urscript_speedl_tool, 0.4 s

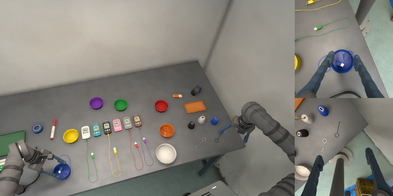R 502 1034 470, 0 100 0, 94 0 -33, 124. L -415 1138 312, 44 90 -7, -23 4 -97, 56. Camera 1227, 3 83 56, 100 -4 0

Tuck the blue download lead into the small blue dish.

speedl(in_tool([0.000, 0.000, 0.000, 0.00, 0.00, 0.00]), a=5) # right
rq_move(0) # right
speedl(in_tool([0.003, -0.001, -0.009, 0.02, 0.20, -0.12]), a=5) # left
rq_move(15) # left
